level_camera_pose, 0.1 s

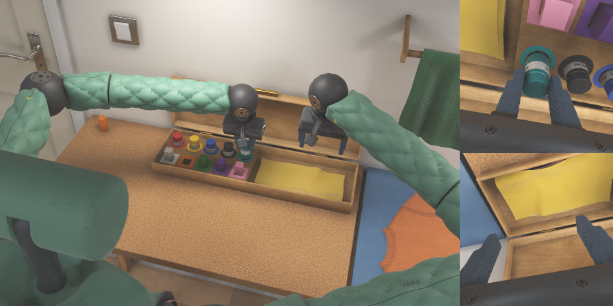R 235 878 1006, 8 97 25, -96 0 29, 90. L 46 1008 1158, 7 97 25, -96 0 29, 29. Base. Camera 1882, 0 67 74, 100 0 0
R559719502508597525404500529090 L511752540507597525404500529029 B500500500

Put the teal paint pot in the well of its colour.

L511753540507597525404499529025
